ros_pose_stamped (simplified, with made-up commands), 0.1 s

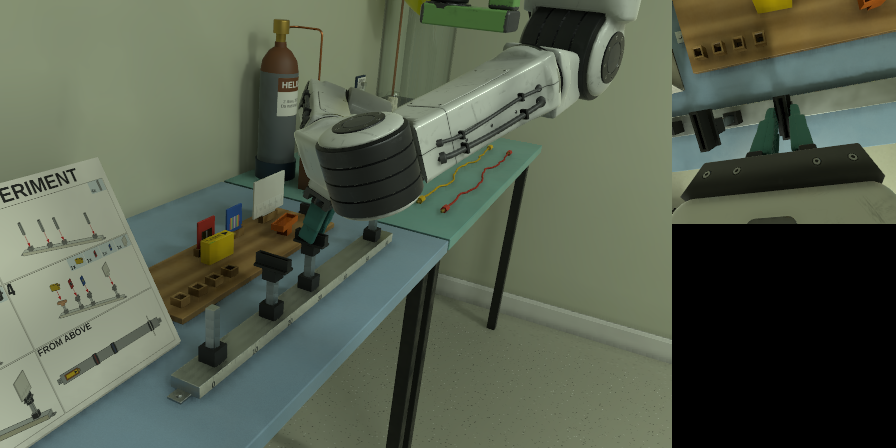R 679 38 128, 34 0 -94, 0 -100 0, 19. Base. Camera 209 901 541, 41 -83 -37, -88 -47 8
pose: {position: {x: 0.6793, y: 0.0377, z: 0.1278}, orientation: {x: -0.985, y: -0.001, z: -0.172, w: 0.001}}
gripper: {position: 0.0195}
base: {forward: 0.0000, left: 0.0000, turn_left: 0.000}

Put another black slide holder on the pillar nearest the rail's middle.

pose: {position: {x: 0.6811, y: 0.0341, z: 0.1485}, orientation: {x: -0.985, y: -0.001, z: -0.173, w: 0.000}}
gripper: {position: 0.0284}
base: {forward: 0.0002, left: -0.0001, turn_left: 0.000}
